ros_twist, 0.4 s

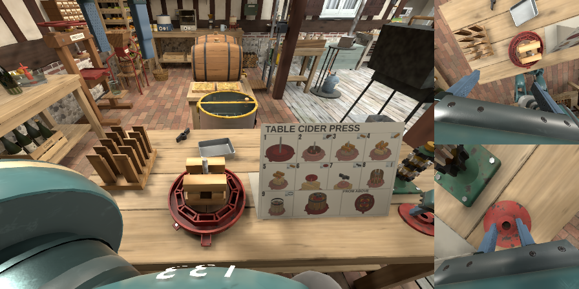R 634 -401 24, 33 -5 -94, -15 -99 0, 39. L 333 363 467, 0 0 -100, 0 -100 0, 110. Base. Head 29 40. Camera 104 41 530, 67 37 -64, 48 -88 0

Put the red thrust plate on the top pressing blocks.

right_twist: {linear: {x: -0.008, y: 0.024, z: 0.153}, angular: {x: -0.01, y: -0.01, z: 0.04}}
right_gripper: {position: 0.000}
left_twist: {linear: {x: 0.000, y: 0.000, z: 0.000}, angular: {x: 0.00, y: 0.00, z: 0.00}}
left_gripper: {position: 0.110}
cmd_vel: {linear: {x: 0.000, y: 0.000}, angular: {z: 0.000}}
head: {pan: 0.00, tilt: 0.00}
